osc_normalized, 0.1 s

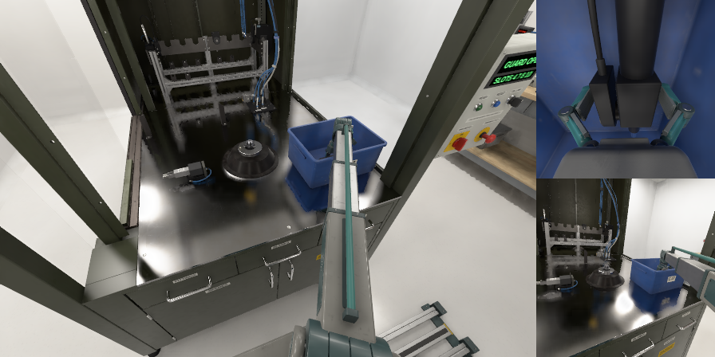R 785 -480 36, 0 0 -100, -100 -3 0, 96. Camera 33 142 801, 68 -24 -69, -33 -94 0

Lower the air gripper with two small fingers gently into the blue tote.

[0.008, 0.017, 0.138, 0.000, 0.000, 0.000, -0.99]
